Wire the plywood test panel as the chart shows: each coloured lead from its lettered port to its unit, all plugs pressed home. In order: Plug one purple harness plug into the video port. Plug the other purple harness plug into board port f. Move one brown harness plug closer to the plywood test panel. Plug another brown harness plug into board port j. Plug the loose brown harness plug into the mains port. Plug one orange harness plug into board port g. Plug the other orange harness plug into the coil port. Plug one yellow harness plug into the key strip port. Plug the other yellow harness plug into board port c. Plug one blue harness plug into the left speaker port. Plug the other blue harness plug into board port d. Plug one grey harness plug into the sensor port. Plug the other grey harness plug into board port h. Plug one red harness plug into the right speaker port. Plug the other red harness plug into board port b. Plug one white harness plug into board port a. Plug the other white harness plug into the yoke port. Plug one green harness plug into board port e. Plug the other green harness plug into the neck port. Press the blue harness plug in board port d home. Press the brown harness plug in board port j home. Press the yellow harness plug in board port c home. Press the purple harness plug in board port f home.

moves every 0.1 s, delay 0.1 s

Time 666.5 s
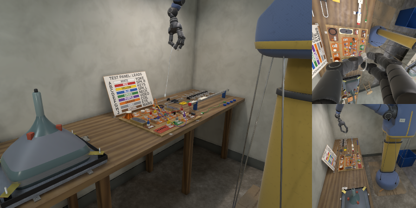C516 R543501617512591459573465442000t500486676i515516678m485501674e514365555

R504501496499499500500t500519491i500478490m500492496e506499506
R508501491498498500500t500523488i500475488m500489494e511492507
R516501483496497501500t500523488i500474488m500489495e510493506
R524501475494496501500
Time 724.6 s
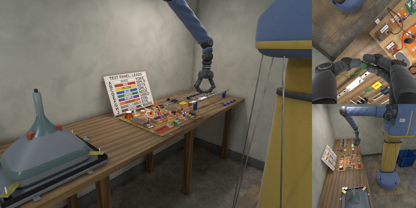C516 R594578604498600501400498501006t500482659i515506658m485517661e522414581

R499443498500499503500
R499443498500497503500
R499443499499495502500
R499443501499491502500
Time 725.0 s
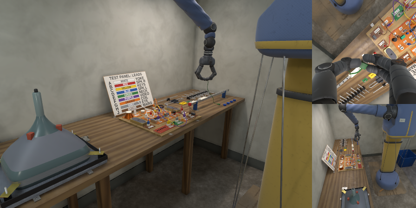C516 R593554603494600502400494499006t500482659i515506658m485517661e516401574

R498444502500488502500
R498444502500486502500
R498445503500485501500e491474482
R499451503500486501500
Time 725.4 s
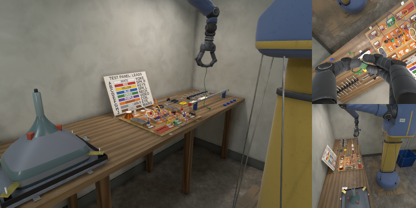C516 R592530604492600501402493481006t500482659i515506658m485517661e512390566

R499459502500488501500
R500471502500492501500
R500482501500495501500
R501492500499497500500
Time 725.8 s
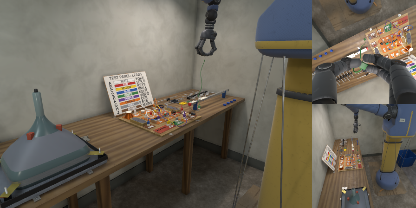C516 R591515604492600501406492467006t500482659i515506658m485517661e510385562

hold
Ri500501501
R501500499500500501500
R501500499
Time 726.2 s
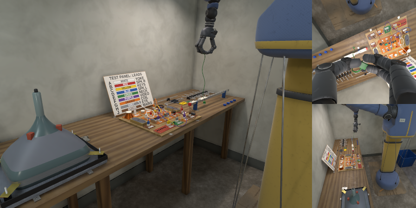C516 R591513605492600500406492465006t500482659i515506658m485517661e510385562

hold
hold
hold
R502501500
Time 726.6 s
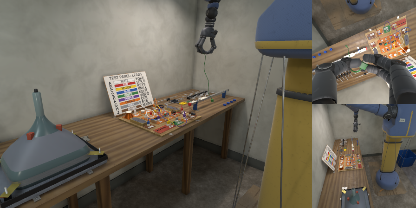C516 R591513605491600500407492465006t500482659i515506658m485517661e510385562

hold
Rt500504498i500502502m500492496
R502500499
hold
